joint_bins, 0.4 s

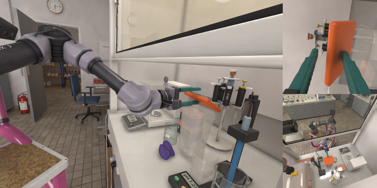R joints -106 66 -68 114 30 -62 -22, 658 519 285, 70 71 4, 3 3 -100, 45. Camera 656 -26 404, -39 89 -24, 91 42 6

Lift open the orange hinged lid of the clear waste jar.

130 138 121 119 151 119 128 143
